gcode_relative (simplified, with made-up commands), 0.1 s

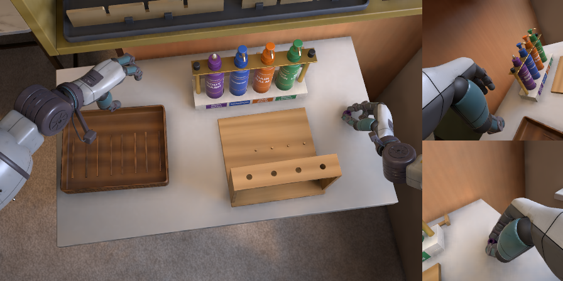R 709 -413 23, 52 48 -71, 70 -71 3, 1, tips 21 43 153, 24 75 155, 9 55 84. L 756 235 268, 23 -21 -95, -71 63 -31, 67, tips 22 -14 153, 30 -102 155, 6 -102 154. Base. Camera 263 77 1195, 33 -4 -94, -13 -99 0

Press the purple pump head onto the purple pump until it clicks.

T1 G91 G1 X-0.1 Y0.0 Z3.1 A0.0 B0.0 C0.0 S0.0
T1 M100 (thumb) 0.0 1.3 -0.6
T1 M100 (middle) 0.0 0.1 -2.0
